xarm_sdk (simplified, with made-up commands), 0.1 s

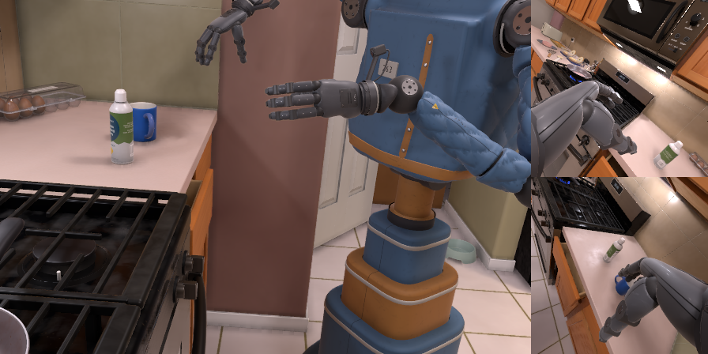R 391 -396 411, 0 0 -100, 100 0 0, 96, tips 17 -13 122, 29 106 124, 6 107 125, -18 107 121. L 513 60 417, 45 -85 -27, -89 -42 -14, 80, tips 17 0 124, 28 -95 125, 6 -97 125, -17 -97 121. Camera 1097 840 627, -54 -76 -36, -83 55 7
right.set_servo_cartesian([390.7, -395.6, 410.6, -179.8, -0.1, 90.0])
right.set_gripper_position(850)
right.move_thumb(16.8, -12.7, 121.9)
right.move_index(29.1, 105.9, 123.5)
right.move_middle(5.6, 107.0, 124.6)
right.move_ring(-18.0, 106.8, 121.1)
left.set_servo_cartesian([513.0, 60.4, 417.1, -151.7, -72.3, -91.8])
left.set_gripper_position(706)
left.move_thumb(17.0, 0.1, 124.5)
left.move_index(28.0, -95.2, 125.2)
left.move_middle(5.6, -97.2, 124.6)
left.move_ring(-17.1, -96.9, 121.0)

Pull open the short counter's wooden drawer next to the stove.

right.set_servo_cartesian([390.6, -395.8, 410.6, -179.9, -0.1, 90.0])
left.set_servo_cartesian([517.3, 42.6, 387.3, -147.0, -64.1, -99.7])
left.set_gripper_position(654)
left.move_thumb(17.0, 2.1, 124.5)
left.move_index(28.0, -95.2, 124.2)
left.move_middle(5.6, -96.2, 124.6)
left.move_ring(-17.1, -95.4, 121.0)
